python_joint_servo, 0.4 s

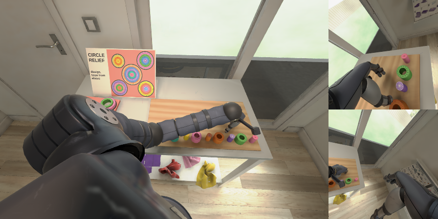R joints 91 35 -64 117 -115 105 -108, 499 -101 450, 0 0 -100, 100 0 0, 96, tips 15 -12 123, 21 106 124, 4 106 125, -13 107 122, -28 104 102. L joints 27 12 -31 88 6 -73 30, 602 120 93, 0 0 -100, -100 2 0, 62, tips 15 -8 125, 23 -85 126, 6 -85 125, -10 -40 66, -22 -39 60. Torso joints 808. Base. Head 49 52. Camera 100 57 712, 40 47 -79, 75 -66 0
right.servo_j([1.586, 0.603, -1.123, 2.045, -2.010, 1.839, -1.878])
right.gripper.move(0.096)
right.move_thumb(0.015, -0.012, 0.123)
right.move_index(0.021, 0.106, 0.124)
right.move_middle(0.004, 0.106, 0.125)
right.move_ring(-0.013, 0.107, 0.122)
right.move_little(-0.028, 0.104, 0.102)
left.servo_j([0.467, 0.215, -0.540, 1.536, 0.103, -1.266, 0.520])
left.gripper.move(0.062)
left.move_thumb(0.015, -0.008, 0.125)
left.move_index(0.023, -0.085, 0.126)
left.move_middle(0.006, -0.085, 0.125)
left.move_ring(-0.010, -0.040, 0.066)
left.move_little(-0.022, -0.039, 0.060)
torso.move(0.808)
base.move(0.000, 0.000, 0.000)
head.move(0.856, 0.906)

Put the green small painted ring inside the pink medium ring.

right.servo_j([1.586, 0.603, -1.123, 2.046, -2.010, 1.839, -1.876])
left.servo_j([0.616, 0.161, -0.721, 1.345, 0.164, -1.174, 0.576])
left.move_index(0.023, -0.084, 0.126)
left.move_middle(0.006, -0.086, 0.126)
left.move_little(-0.021, -0.039, 0.060)
